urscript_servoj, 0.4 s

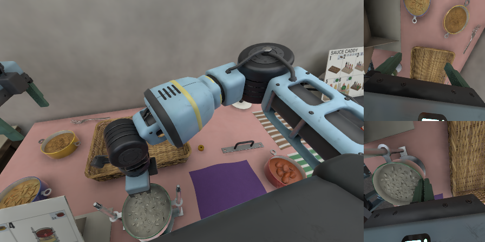R joints 118 8 -104 111 92 -75 17, 350 27 933, 0 0 -100, 100 -9 0, 3. L joints 128 43 -92 89 -78 100 -53, 530 261 1112, 0 1 -100, 99 -16 0, 110. Torso joints 451. Base. Head -18 46. Camera 164 -25 1367, 66 -22 -72, -31 -95 0
servoj([2.0532, 0.1425, -1.8167, 1.9314, 1.5988, -1.3161, 0.2890]) # right
rq_move(247) # right
servoj([2.2290, 0.7548, -1.5981, 1.5534, -1.3686, 1.7477, -0.9188]) # left
rq_move(0) # left
set_torso([0.451])
set_base([0.000, 0.000, 0.0000])
set_head([-0.3158, 0.8003])

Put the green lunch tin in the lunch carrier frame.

servoj([2.0344, 0.1402, -1.8279, 1.9237, 1.5842, -1.3066, 0.2872]) # right
rq_move(255) # right
set_base([0.000, 0.000, 0.0004])
